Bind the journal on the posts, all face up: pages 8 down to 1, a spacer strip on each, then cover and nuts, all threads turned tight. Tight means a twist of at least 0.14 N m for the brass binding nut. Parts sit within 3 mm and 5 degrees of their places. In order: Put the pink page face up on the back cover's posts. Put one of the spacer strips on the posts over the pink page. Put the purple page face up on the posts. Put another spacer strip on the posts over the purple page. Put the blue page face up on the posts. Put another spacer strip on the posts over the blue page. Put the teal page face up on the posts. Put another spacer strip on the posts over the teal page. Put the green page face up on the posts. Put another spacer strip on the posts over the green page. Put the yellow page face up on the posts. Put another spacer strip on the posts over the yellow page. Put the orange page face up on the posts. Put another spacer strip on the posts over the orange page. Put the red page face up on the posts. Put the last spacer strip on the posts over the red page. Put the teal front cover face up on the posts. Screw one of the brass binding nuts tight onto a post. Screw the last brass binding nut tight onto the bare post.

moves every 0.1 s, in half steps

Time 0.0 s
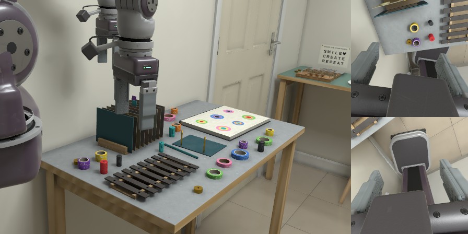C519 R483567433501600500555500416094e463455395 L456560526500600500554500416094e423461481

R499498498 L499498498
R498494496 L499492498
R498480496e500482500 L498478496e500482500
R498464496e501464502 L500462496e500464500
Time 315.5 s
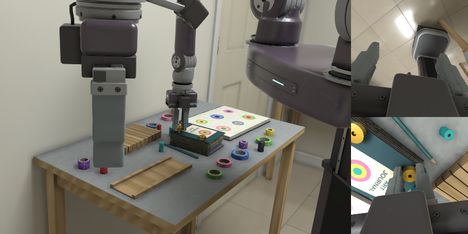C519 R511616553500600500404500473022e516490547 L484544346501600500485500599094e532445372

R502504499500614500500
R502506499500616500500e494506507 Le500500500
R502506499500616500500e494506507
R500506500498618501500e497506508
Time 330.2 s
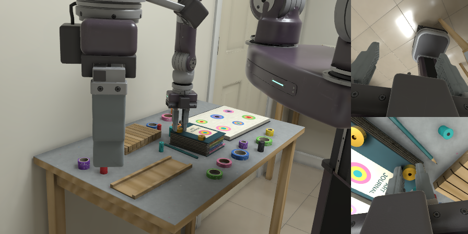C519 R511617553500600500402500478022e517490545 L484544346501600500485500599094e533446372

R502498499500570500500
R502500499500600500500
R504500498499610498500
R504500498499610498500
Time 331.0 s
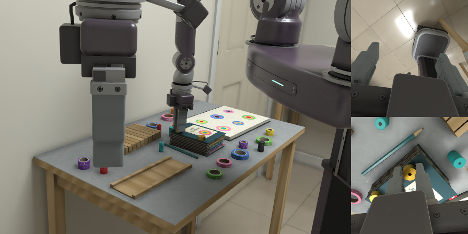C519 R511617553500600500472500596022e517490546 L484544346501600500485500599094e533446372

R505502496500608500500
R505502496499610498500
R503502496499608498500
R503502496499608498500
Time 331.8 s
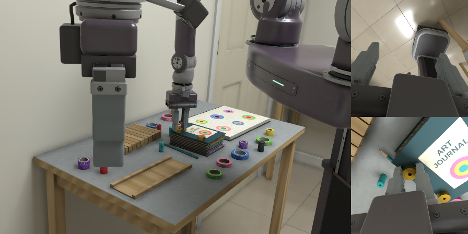C519 R511617553500600500598500518022e516490547 L484544346501600500485500599094e533446372

R504502498499610498500e492502511 Le502500499
R501502497499610498500
R501502497500608500500e494502507 Le502500499
R502502499500608500500
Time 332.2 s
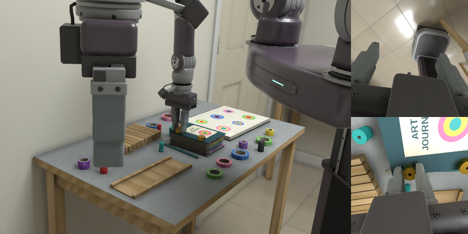C519 R511617553500600500579500439022e514490549 L484544346501600500485500599094e533446372

R502502499500610500500e496502506 Le502500499
R502502499501610502500
R502502499500612500500
R502502499500608500500
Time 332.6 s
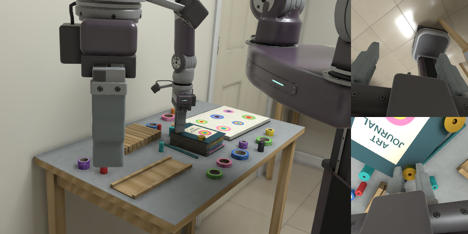C519 R511617553500600500507500400022e514490549 L484544346501600500485500599094e533446372

R503502501502610499500
R503502501500584500500e495502504 Le502500499
R502502499500540500500
R500502500500510500500
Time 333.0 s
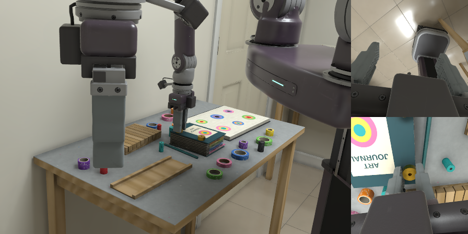C519 R511617553500600500449500414022e514490550 L484544346501600500485500599094e533446372

hold
hold
hold
R502498499500500500500
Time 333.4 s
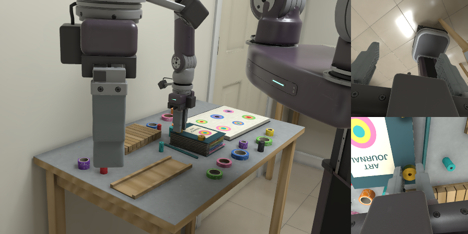C519 R511617553500600500448500414022e514490550 L484544346501600500485500599094e533446372

hold
hold
hold
R502498499500498500511
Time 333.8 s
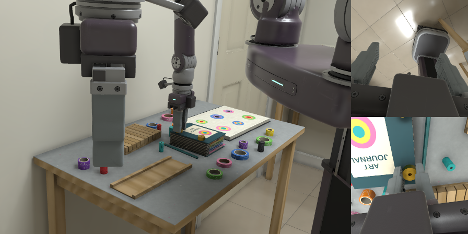C519 R511617553500600500448500414022e514490550 L484544346501600500485500599094e533446372

hold
hold
hold
R502500499500480500500
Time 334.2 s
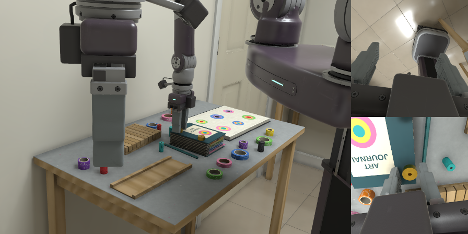C519 R511617553500600500449500414033e514490550 L484544346501600500485500599094e533446372

R502500499501436502500
R502498499501402502500
R500496500500390500500
R500496500500390500500
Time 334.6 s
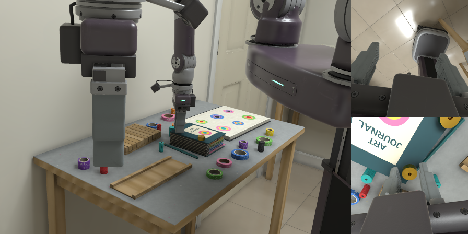C519 R511617553500600500520500402033e514490549 L484544346501600500485500599094e533446372

R502498499498386501500
R502498499498388501500
R502498499501390502500e501500497
R504498498501388502500
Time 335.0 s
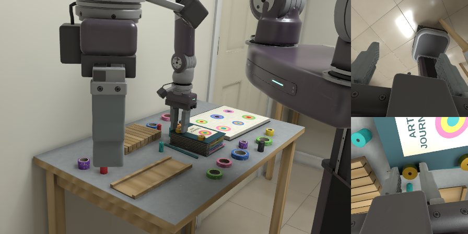C519 R511617553499600499587500450033e515490549 L484544346501600500485500599094e533446372

R504498498500388500500
R504498498500388500500
R502498499501388502500
R502498499501388502500
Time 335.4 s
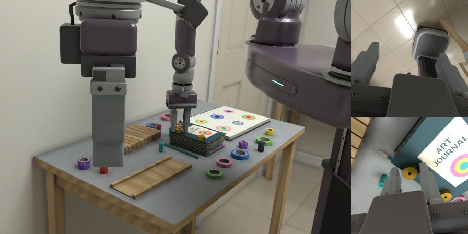C519 R511617553499600500594501534033e517490546 L484544346501600500485500599094e533446372

R502498499500390500500
R502498499500390500500
R502500499500388500500
R502498499500390500500
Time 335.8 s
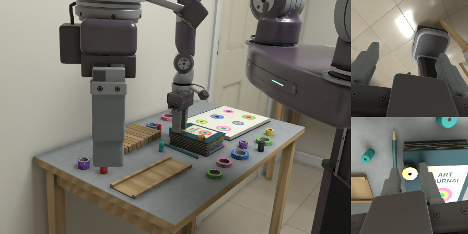C519 R511617553500600500537500593033e517490546 L484544346501600500485500599094e533446372

R502498499500388500500
R503498501500390500500
R502498499500390500500
R502498499498390501500
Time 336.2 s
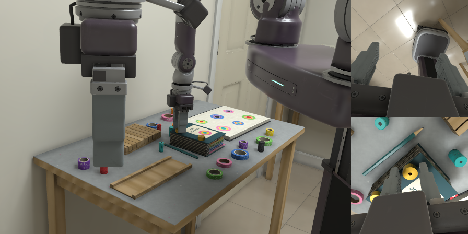C519 R511617552500600500454500589033e517490546 L484544346501600500485500599094e533446372

R502498499499390503500
R502498499501390502500
R503498501501390502500
R503498501500390500500
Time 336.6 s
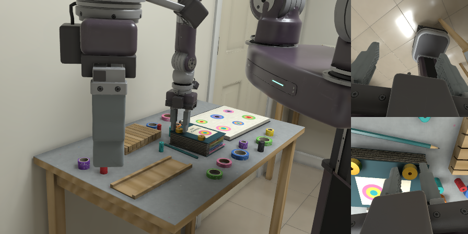C519 R511617553500600500403500525033e517490546 L484544346501600500485500599094e533446372

R502498499500390500500
R500500500500406500500
R502498499500452500500
R502498499501488502480
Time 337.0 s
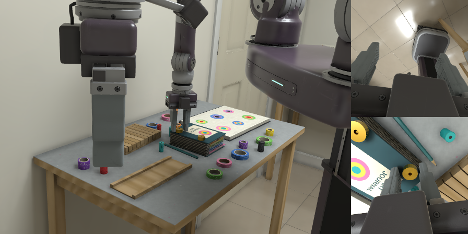C519 R511617553500600500404500471030e517490546 L484544346501600500485500599094e533446372

R502498499
hold
hold
R502498499500518500500
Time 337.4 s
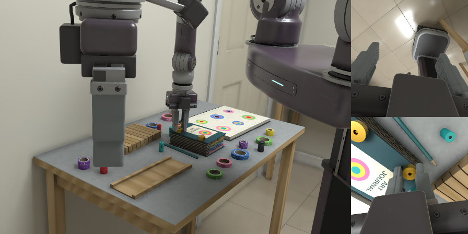C519 R511617553500600500404500473022e517490545 L484544346501600500485500599094e533446372

R502500499500562500500
R502500499500598500500
R502500499500610500500
R502502499499612498500
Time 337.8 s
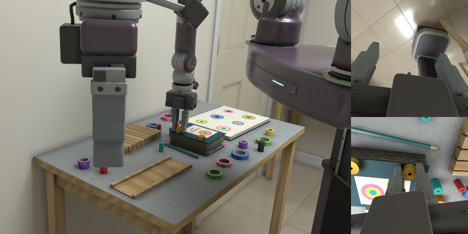C519 R511617553500600500410500543022e517490545 L484544346501600500485500599094e533446372

R502502499499612498500
R502502499500612500500
R502502499500612500500
R502502499500610500500
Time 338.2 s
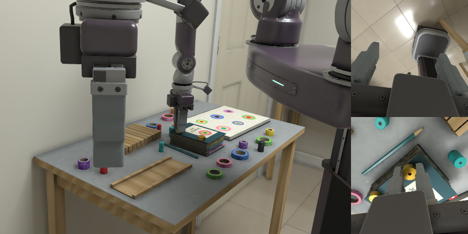C519 R511617553500600500472500596022e517491546 L484544346501600500485500599094e533446372

R502502499500610500500
R501502497499612498500
R501502497499612498500
R502502499500614500500
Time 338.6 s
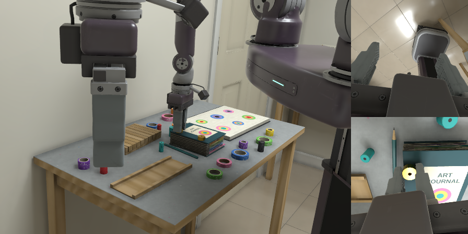C519 R511617553500600500546500589022e516490546 L484544346501600500485500599094e533446372

R502502499500610500500
R502502499500610500500
R502502499500610500500
R502502499500612500500
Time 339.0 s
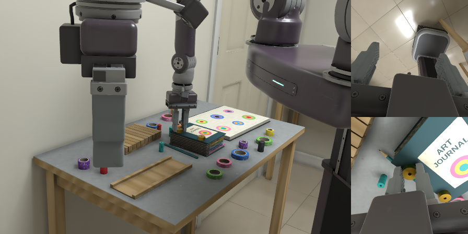C519 R511617553500600500599500515022e516490547 L484544346501600500485500599094e533446372

R502502499500612500500
R502502499499610498500
R502502499499612498500
R502502499500612500500
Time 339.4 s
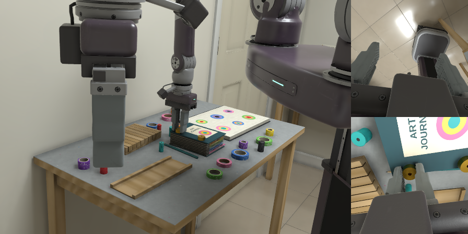C519 R511617553500600500576500436022e515490548 L484544346501600500485500599094e533446372

R502502499500612500500e502502499
R502502499500612500500e499502503
R502502499501612502500e497502504
R502502499501604502500e502502499 Le502500499
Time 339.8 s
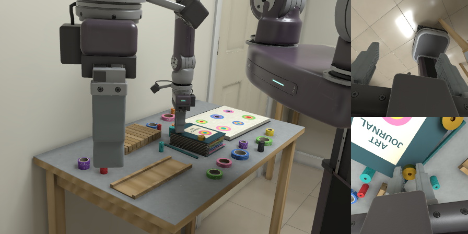C519 R511617553500600500502500400022e516491547 L484544346501600500485500599094e533446372

R502502499501590502500e502500499
R502502499501576502500
R502502499501564502500
R502502499501536502500
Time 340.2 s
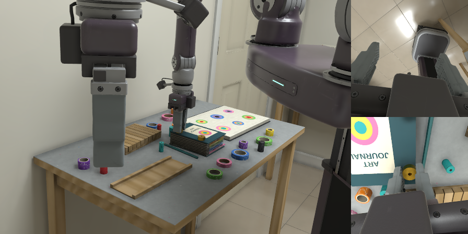C519 R511617553500600500451500413022e517491545 L484544346501600500485500599094e533446372

hold
R502502499500500500500
hold
hold
R502498499500500500500
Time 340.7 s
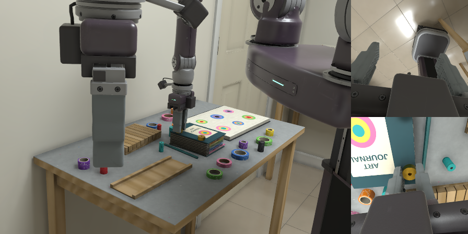C519 R511617553499600500449500414022e518491545 L484544346501600500485500599094e533446372

hold
hold
hold
R502498499500500500511
hold
